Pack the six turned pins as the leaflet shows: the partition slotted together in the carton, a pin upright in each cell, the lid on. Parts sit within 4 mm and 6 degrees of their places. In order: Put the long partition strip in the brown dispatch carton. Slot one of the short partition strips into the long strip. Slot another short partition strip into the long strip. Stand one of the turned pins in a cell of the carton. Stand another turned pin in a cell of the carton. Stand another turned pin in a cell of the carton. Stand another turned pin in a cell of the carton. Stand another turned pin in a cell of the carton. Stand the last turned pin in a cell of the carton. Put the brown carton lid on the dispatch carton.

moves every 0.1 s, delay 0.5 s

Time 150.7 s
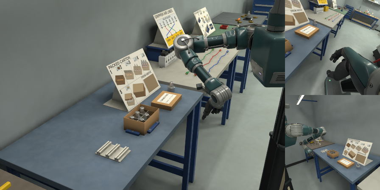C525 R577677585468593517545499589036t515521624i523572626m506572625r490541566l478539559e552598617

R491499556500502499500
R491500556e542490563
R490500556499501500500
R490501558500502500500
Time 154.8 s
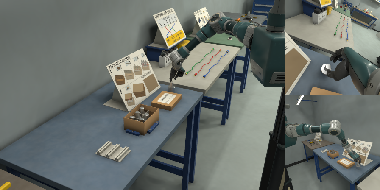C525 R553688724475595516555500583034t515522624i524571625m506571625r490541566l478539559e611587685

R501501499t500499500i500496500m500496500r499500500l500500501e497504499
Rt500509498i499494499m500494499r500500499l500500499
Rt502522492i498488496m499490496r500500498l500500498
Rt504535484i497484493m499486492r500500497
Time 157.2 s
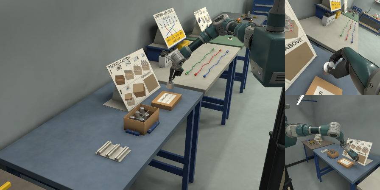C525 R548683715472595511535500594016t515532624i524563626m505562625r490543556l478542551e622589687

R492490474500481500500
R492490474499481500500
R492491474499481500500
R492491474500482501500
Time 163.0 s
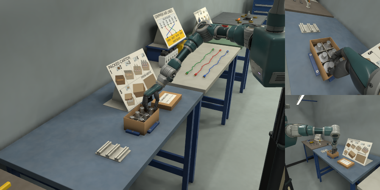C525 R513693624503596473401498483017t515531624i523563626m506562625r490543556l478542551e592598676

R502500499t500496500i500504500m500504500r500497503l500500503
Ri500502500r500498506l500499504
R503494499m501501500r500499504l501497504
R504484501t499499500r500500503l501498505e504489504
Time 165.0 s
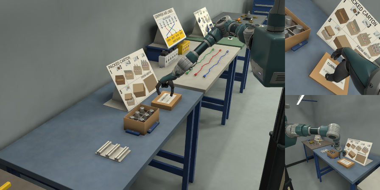C525 R538691675498600498409499541060t515509624i523584625m506584625r490540566l478539560e625592688

hold
hold
hold
hold
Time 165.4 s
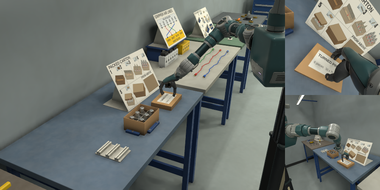C525 R542696682500600500411499545060t515509624i523584625m506584625r490540566l478539560e625593688

hold
R500499499
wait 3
Rt500499500i500503500
Rt500488500i500515497m500508499r500500506l501500501
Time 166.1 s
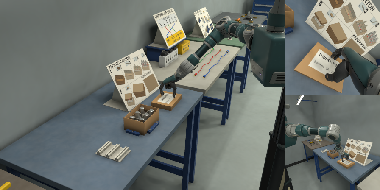C525 R542697682500600500411499545060t515509624i523584625m506584625r490540566l478539560e624593688

Rt500471495i499526493m499520496r498507527l501500515
Rt498463488i498534487m498537488r495544547l497520540
Rt499468484i498531485m498535486r498578536l490559540
Ri499520488r501575513l489583508
Rt501492493m499512493r499545494l494562488
Rt501497496r500516494
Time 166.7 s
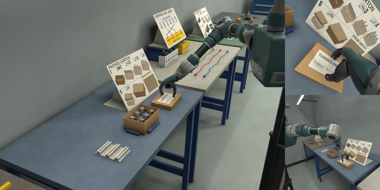C525 R541697682500600500411499545073t515503625i523593624m506589625r490540570l479539561e624593688

Rr499511494l501508492
R500503499t500501500m500499500r499504499l501503497
R499510500500500501500t500504503i499498501m500498501
R499516500t500502502i499498502m500497502
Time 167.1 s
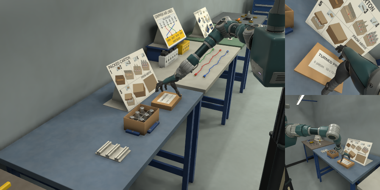C525 R541697682500600500411499545096t514466609i522628608m504627611r488616612l469608599e624593688

R499518500i500499501m500499500
R500515499t500504503i500497502m500499501
R500509500t500499500i500501500m500501500
R501504499t500503502i500499501m500499501
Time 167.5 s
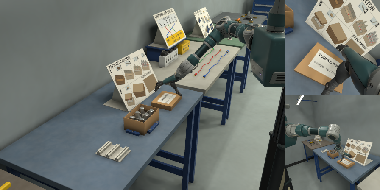C525 R541698683500600500411499545096t515465607i522630607m504630609r488629607l470623586e623594687

Rt500499499m500499501
Rt500502501
Rt500498499i500499501
Rt500504503i500495504m500495504r500494505l502495505
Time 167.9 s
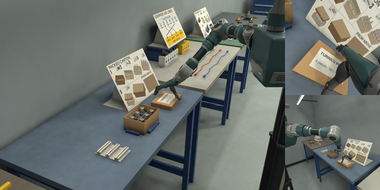C525 R540705683499600500411499545096t515468610i521627609m504628610r487627608l470623586e620597686

Rt500508506i500490508m500490508r500488509l502490510
Rt500511508i500489509m500488509r500487509l502490510
Ri500489508m500488508r500487508l501490508
Rt500500501i500500499m500501499r500498501l500499501
Rt500503500i500499499m500502497r500499500
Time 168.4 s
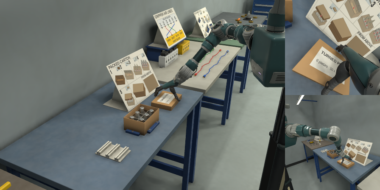C525 R540706683499600500411499545096t515468611i521626611m504626612r487626609l470622588e619597686

Rt500508503i500498499m500502497r500501498
Rt499508503m500498499r501499500
Rt498507504i500490505m500492504r501496501l500498502
Rt497508503m500491504l500496503
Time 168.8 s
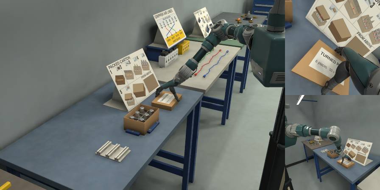C525 R540705683498600500411498545096t515472615i521618618m504617620r487616617l472610598e620597686

Rr500497501
Rt498510504i500493504m500495502r500499500
hold
hold
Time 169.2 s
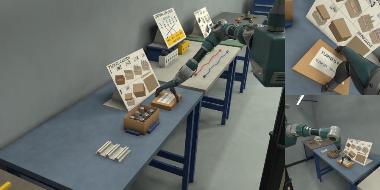C525 R540706683499600500411499545096t516475616i521620615m504619617r488619615l472613596e619597686

R501500499
R501497499t498507502m501493502
R500489498
R499480497
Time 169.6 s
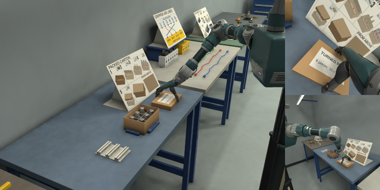C525 R540705683499600500411499545096t515476616i521619617m504618618r487618614l472609599e619597686

R496470489
R492465481
R485465470500501500500
R480469464t497505502m500492502r501497501
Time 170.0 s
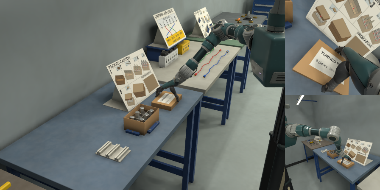C525 R540704683499600500411499545096t515477617i521619617m504619618r487619614l472609599e620596687

R478474459
R477478457
R477481456
R477484455
